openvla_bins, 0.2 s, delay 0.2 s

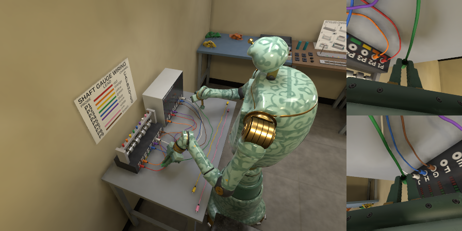R 163 -117 1462, -24 17 96, -91 31 -28, 13. L -45 270 1068, -57 73 38, 32 62 -71, 13. Base. Camera 1014, -5 -73 -68

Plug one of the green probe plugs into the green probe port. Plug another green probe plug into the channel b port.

103 149 114 127 107 108 0 115 118 144 130 149 149 0 128 128 128
